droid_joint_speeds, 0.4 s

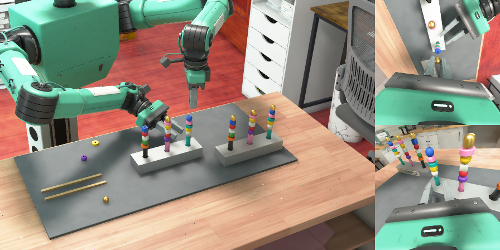R joints 95 19 -112 121 10 -83 -71, 597 23 77, 92 23 -31, 24 -97 -1, 27. L joints 110 18 -96 78 -71 94 -69, 643 42 200, 0 -1 -100, -79 62 0, 15. Torso joints 675. Camera 1613 -985 1035, -58 60 -54, 70 71 4

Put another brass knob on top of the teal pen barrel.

[0.00, 0.00, 0.00, 0.00, 0.00, 0.00, 0.00, 0.76, 0.02, -0.01, -0.02, 0.02, 0.03, -0.04, 0.43, 0.89, 0.000]
